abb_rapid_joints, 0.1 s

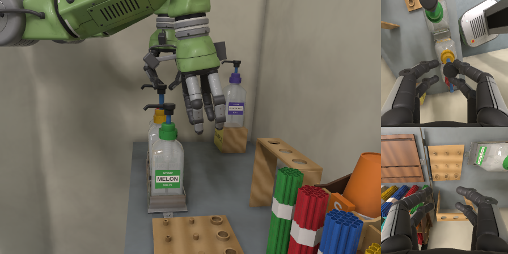R joints 24 -36 92 56 138 126 36, 460 -353 1025, 20 -4 -98, 23 97 0, 46, tips 18 -31 146, 18 31 146, -18 31 146, -18 -31 146. L joints -30 1 68 48 111 159 113, 485 -34 1047, 0 -1 -100, -89 46 -1, 26, tips 20 24 146, 18 -19 146, -18 -19 146, -18 16 145. Torso joints 801. Base. Camera 231 -826 1156, 38 89 -27, 92 -38 5
T_ROB_R: MoveAbsJ [23.5,-35.5,92.1,56.1,137.8,126.0,35.8], vmax, fine, tool0;
T_ROB_R: g_MoveTo 45.7;
T_ROB_R: Set_thumb [18.4,-30.7,146.4];
T_ROB_R: Set_index [18.4,31.1,146.1];
T_ROB_R: Set_middle [-18.4,30.7,146.4];
T_ROB_R: Set_ring [-18.4,-31.1,145.9];
T_ROB_L: MoveAbsJ [-29.5,1.2,67.9,48.1,111.0,158.5,112.9], vmax, fine, tool0;
T_ROB_L: g_MoveTo 26.3;
T_ROB_L: Set_thumb [19.7,23.7,146.5];
T_ROB_L: Set_index [18.4,-18.6,145.9];
T_ROB_L: Set_middle [-18.4,-19.1,145.7];
T_ROB_L: Set_ring [-18.4,16.0,145.2];
Set_torso [801.3];
Set_base [0.0,0.0,0.0];

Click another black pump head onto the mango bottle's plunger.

T_ROB_R: MoveAbsJ [23.4,-35.5,92.1,56.1,137.7,126.0,35.9], vmax, fine, tool0;
T_ROB_R: g_MoveTo 45.8;
T_ROB_R: Set_thumb [18.6,-31.2,146.3];
T_ROB_R: Set_index [18.4,31.2,146.1];
T_ROB_R: Set_middle [-18.4,30.8,146.3];
T_ROB_R: Set_ring [-18.4,-30.9,145.9];
T_ROB_L: MoveAbsJ [-23.6,-1.4,71.6,46.9,110.7,159.0,106.8], vmax, fine, tool0;
T_ROB_L: g_MoveTo 27.1;
T_ROB_L: Set_thumb [18.6,21.5,145.7];
T_ROB_L: Set_index [18.4,-20.9,146.4];
T_ROB_L: Set_middle [-18.4,-22.1,146.7];
T_ROB_L: Set_ring [-18.4,21.4,146.7];
Set_base [-0.1,0.1,0.0];
